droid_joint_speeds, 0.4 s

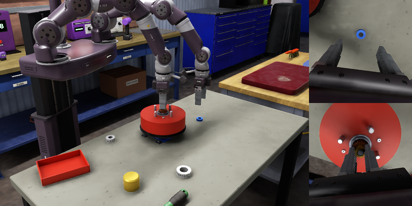R joints -33 51 22 80 0 27 -163, 432 50 144, 0 -1 -100, 28 -96 0, 22. L joints 7 64 17 62 0 36 -7, 553 246 116, 1 0 -100, 0 100 0, 80. Torso joints 907. Base. Camera 869 -1058 668, -36 84 -40, 92 39 -1

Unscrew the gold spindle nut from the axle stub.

[0.00, 0.00, 0.00, 0.00, 0.00, 0.00, -0.04, 0.62, 0.00, 0.00, 0.00, 0.00, 0.00, 0.00, 0.00, 0.15, 0.000, 0.000, 0.000, 0.000]
